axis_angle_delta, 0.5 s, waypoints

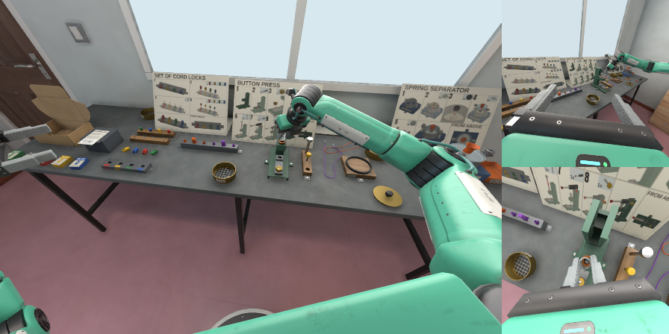R 717 -259 162, 45 9 -89, 19 -98 0, 21. L 568 394 328, 49 -87 -7, -87 -49 -7, 110. Camera 136 -15 587, 70 -13 -70, -19 -98 0

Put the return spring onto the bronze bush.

right position: 0.1 0.0 -1.1; gripper: 0.0
left position: 0.0 0.0 0.0
